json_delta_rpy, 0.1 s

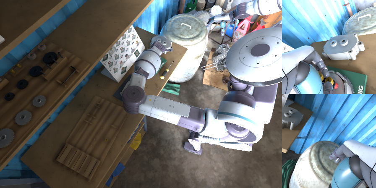R 299 -653 152, 0 0 -100, 94 -35 0, 119, tips 21 -14 152, 30 130 154, 6 130 155. L 652 -246 97, 1 2 -100, -59 81 0, 4, tips 24 -41 133, 27 -76 135, 9 -54 87. Base. Camera 324 556 1185, 23 -37 -90, -89 -44 -5

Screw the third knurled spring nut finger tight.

{"left": {"position": {"x": 0.6, "y": -0.4, "z": 0.2}, "rotation": {"roll": 0.0, "pitch": 0.0, "yaw": -6.4}, "grip": 0.00}}
